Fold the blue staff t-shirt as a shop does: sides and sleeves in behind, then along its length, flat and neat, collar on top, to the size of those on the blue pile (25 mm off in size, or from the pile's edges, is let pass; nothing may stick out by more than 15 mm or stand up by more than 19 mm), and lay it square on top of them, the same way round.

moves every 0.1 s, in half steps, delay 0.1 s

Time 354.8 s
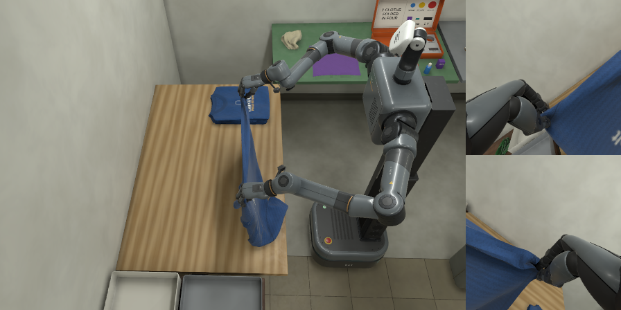C556 R495843563467594500406467501000t515539624i524553625m506550626r487548621e601816624 L494850430468595501595532499002t515465624i524446625m506445626r487453621e612795389

R465530519501500503500 L466528510500500504500
R463530520500500504500 L463530511500500504500
R463532520 L462532512
R463534520501500503500e489508487 L461532514500498504500e468536525
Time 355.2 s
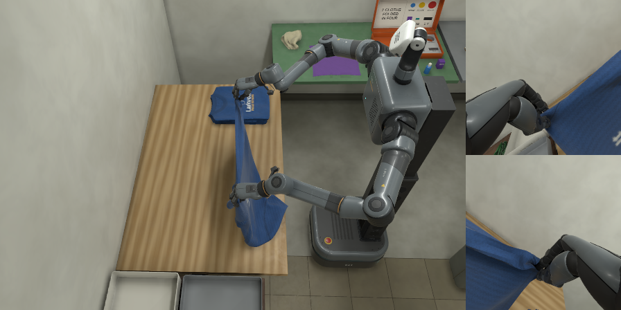C556 R487849566465594500406465501000t515539624i524553625m506550626r487548621e599819622 L487856433465594501594535499002t515465624i524446625m506445626r487453621e606803393

R461534519501500505500e488508486 L461532514
R462534521 L463534515500500504500
R462534521500500504500 L461532514500500504500
R463534520500500504500 L462534512500500504500
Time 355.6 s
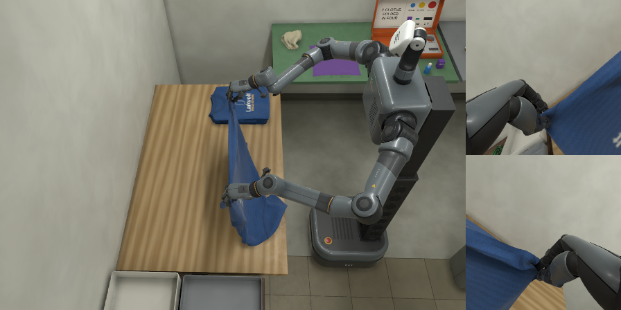C556 R479856570463593500407463500000t515539624i524553625m506550626r487548621e597821619 L479862437463593501593537499002t515465624i524446625m506445626r487453621e599811398

R463536520500500504500 L462534512500500504500
R463534520 L464532513500498504500
R465534519501502503500 L465530512500498504500
R468532518502502504500 L468530511498500503500
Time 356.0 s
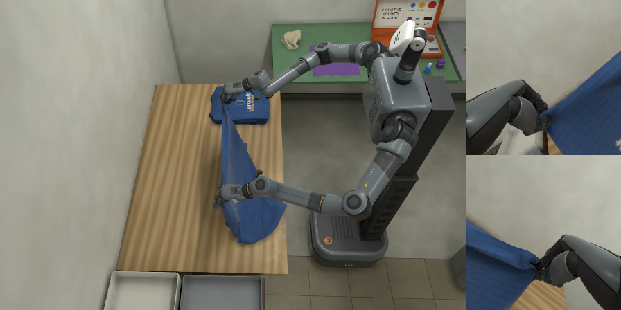C556 R471864574460592499408460500000t515539624i524553625m506550626r487548621e594824614 L471870441460592501592540500002t515465624i524446625m506445626r487453621e594819406

R469530517501500505500 L471528510498500503500
R472528516 L472526509
R475526515501500503500 L473524507500498504500
R476522513 L477520507
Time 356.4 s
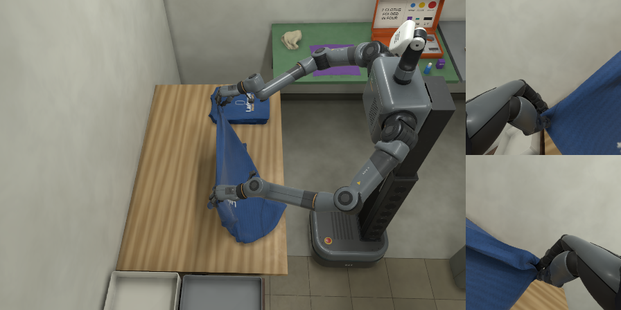C556 R465870577458591500409458501000t515539624i524552625m506550626r487548621e591827608 L464876444458591501591542499002t515464624i524446625m506445626r487453621e589824414

R481520512501502503500 L481518505
R488512509 L487508502499500502500
hold
hold
